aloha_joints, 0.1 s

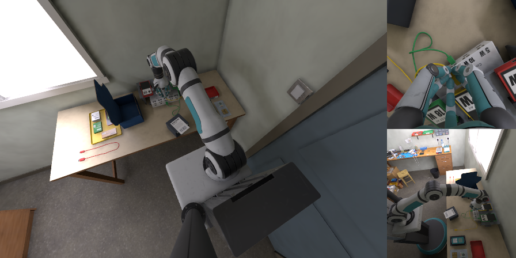R joints -4 57 66 2 65 10, 699 55 956, -15 2 -99, 98 -12 -15, 15, tips 0 -14 147, 13 -4 146, 12 11 147, -12 12 147, -13 -4 147. Torso joints 766. Base. Camera 1 159 1692, 41 -21 -89, -44 -90 0
[-0.073, 0.990, 1.158, 0.033, 1.142, 0.179, 0.10, 0.000, -0.014, 0.147, 0.013, -0.004, 0.146, 0.012, 0.011, 0.147, -0.012, 0.012, 0.147, -0.013, -0.004, 0.147, 0.766, 0.000, 0.000, 0.000]

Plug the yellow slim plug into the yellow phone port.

[-0.069, 1.019, 1.106, 0.040, 1.186, 0.182, 0.00, 0.000, -0.014, 0.147, 0.013, -0.004, 0.146, -0.008, 0.010, 0.139, 0.007, 0.009, 0.139, -0.014, -0.004, 0.147, 0.766, 0.000, 0.000, 0.000]
